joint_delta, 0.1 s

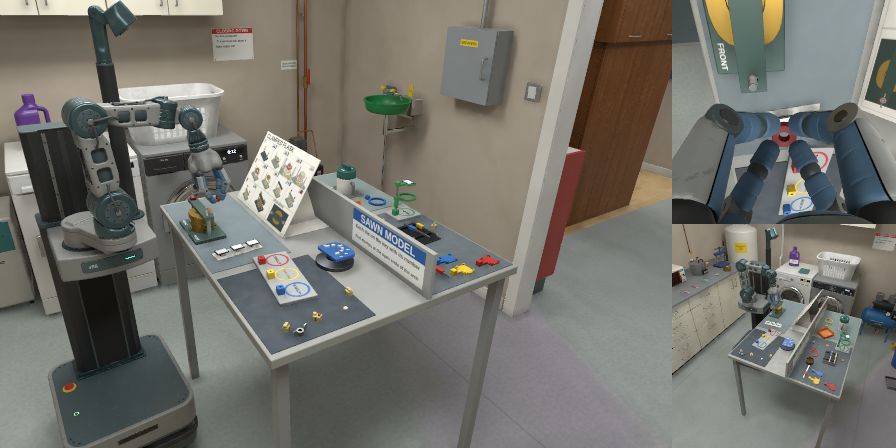R joints -22 -73 -13 117 17 65 37, 243 371 1055, 11 18 -98, 74 64 20, 19, tips 0 -18 157, 19 0 157, 0 20 157, -20 0 157. Torso joints 569. Base. Camera 1648 -151 1667, -73 52 -44, 57 82 3

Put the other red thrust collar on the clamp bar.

R495536544472353579584485t500502499i499500499m500498499r502500499 B500500500
